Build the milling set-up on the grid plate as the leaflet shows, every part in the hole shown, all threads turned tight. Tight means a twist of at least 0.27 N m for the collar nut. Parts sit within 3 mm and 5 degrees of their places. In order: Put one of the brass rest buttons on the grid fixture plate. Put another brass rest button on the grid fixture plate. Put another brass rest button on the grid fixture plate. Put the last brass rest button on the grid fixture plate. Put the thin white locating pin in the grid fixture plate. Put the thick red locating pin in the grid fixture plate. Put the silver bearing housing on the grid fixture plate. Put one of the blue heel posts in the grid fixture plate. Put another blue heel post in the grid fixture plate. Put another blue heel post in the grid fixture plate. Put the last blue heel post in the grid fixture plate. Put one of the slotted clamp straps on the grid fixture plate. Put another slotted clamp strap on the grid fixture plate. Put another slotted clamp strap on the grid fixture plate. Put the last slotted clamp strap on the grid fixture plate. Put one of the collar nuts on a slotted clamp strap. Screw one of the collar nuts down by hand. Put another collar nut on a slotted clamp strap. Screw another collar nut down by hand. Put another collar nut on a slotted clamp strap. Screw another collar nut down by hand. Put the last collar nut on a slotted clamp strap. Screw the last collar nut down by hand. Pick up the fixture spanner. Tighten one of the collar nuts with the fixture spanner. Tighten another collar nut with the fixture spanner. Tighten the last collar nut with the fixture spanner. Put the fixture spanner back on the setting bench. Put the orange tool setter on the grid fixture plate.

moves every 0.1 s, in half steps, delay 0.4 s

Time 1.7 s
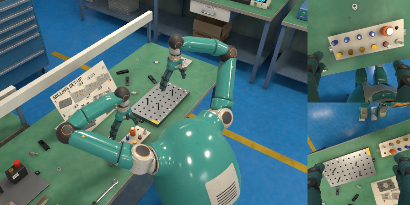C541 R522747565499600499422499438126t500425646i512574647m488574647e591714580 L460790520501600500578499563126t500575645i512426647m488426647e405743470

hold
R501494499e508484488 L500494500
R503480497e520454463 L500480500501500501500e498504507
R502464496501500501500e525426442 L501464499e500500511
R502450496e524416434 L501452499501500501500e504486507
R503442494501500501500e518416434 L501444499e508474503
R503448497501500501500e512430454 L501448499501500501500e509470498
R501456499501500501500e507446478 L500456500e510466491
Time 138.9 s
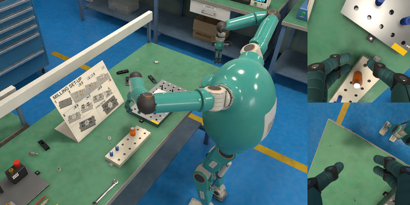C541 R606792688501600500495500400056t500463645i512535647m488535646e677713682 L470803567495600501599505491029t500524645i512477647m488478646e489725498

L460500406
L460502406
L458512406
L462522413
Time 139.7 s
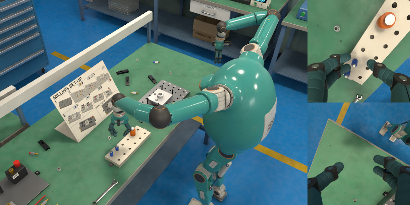C541 R606792688500600500495500400056t500463645i512535647m488535646e677713682 L451805524495600501599505491029t500524645i512477647m488478646e502722473

hold
hold
L502512501
L502524501500502500500e494500508
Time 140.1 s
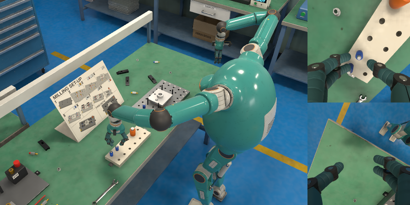C541 R606792688501600500495500400056t500463645i512535647m488535646e677713682 L448812517495600501599505491029t500524645i512477647m488478646e503724472

L502528501
L501526502
L502530499
L500526500
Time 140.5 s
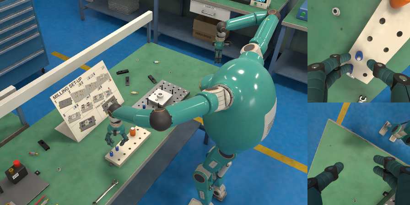C541 R606792688501600500495500400056t500463645i512535647m488535646e677713682 L448814517495600500599505490029t500524645i512477647m488478646e503724472

L500516500
hold
hold
Lt500496500i500504500m500503500
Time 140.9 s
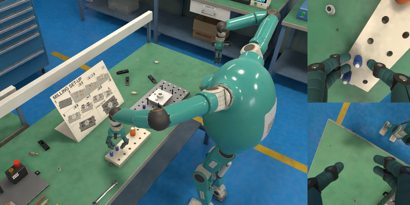C541 R606792688501600500495500400056t500463645i512535647m488535646e677713682 L449820518495600501599505490029t500524645i512477647m488478646e501725473

Lt500495500i500505500m500504500
Lt500495500i500505500
Lt500495500i500505500m500504500
Lt500495500i500505500m500504500
Lt500495500i500505500m500504500
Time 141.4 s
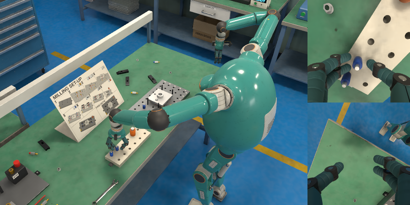C541 R606792688501600500495500400056t500463645i512535647m488535646e677713682 L449821518495600501599505490026t500522645i512479647m488479646e501726474

Lt500495500i500505500m500504500
Lt500495500i500505500m500504500
Lt500500499i500505500m500504500
Lt500496498i500502498m500502499
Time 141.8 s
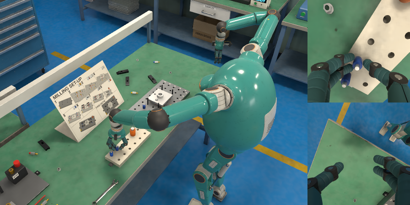C541 R606792688501600500495500400056t500463645i512535647m488535646e677713682 L449821518495600501599505490014t500516645i512485647m488483646e501726474

Lt500491496i500505497m500505498
Lt500486494i500508496m500507497
Lm500509497
Li500509497m500510496
hold
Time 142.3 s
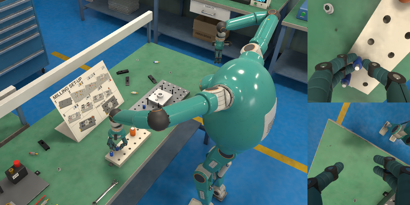C541 R606792688501600500495500400056t500463645i512535647m488535646e677713682 L449821518495600501599505490010t500515646i512489647m488486647e501726474

Li500508497
hold
L500498500
L500490500
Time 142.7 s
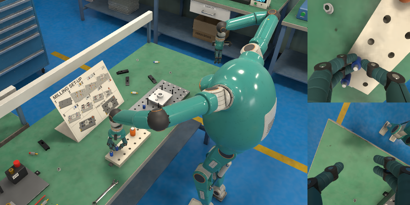C541 R606792688501600500495500400056t500463645i512535647m488535646e677713682 L449821518495600501599505490007t500512645i512489646m488486646e501726474

L500480500
L500474500
L500470500
L500456500
L503440503
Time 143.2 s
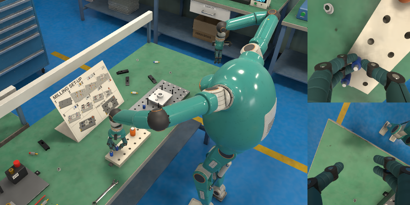C541 R606792688501600500495500400056t500463645i512535647m488535646e677713682 L449820518495600501599505490006t500512645i512490646m488486646e501726474

L517430522
L534432544
L546454566
L557480579
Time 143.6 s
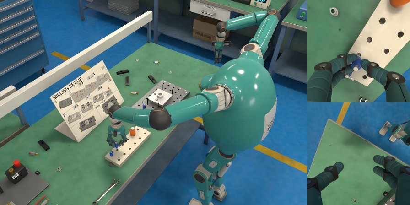C541 R606792688501600500495500400056t500463645i512535647m488535646e677713682 L449813518495600501599505490006t500512645i512490646m488486646e503723472

L561496586
L561498586
L563500586500500500500e471500544
L563500586
